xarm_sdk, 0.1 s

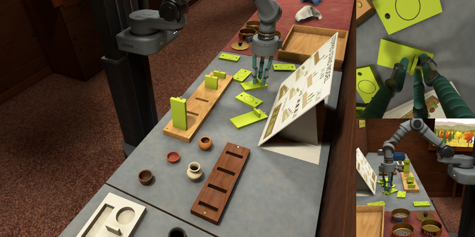R 616 45 30, 1 0 -100, -21 98 0, 29. Base. Camera 826 -985 684, -41 64 -65, 87 49 -7
arm.set_servo_cartesian([615.6, 45.0, 29.6, -179.9, 0.3, -168.0])
arm.set_gripper_position(191)
base.move(0.0, 0.0, 0.0)

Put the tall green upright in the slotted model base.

arm.set_servo_cartesian([615.9, 44.7, 35.1, -179.9, 0.3, -168.0])
base.move(-0.1, -0.3, 0.0)
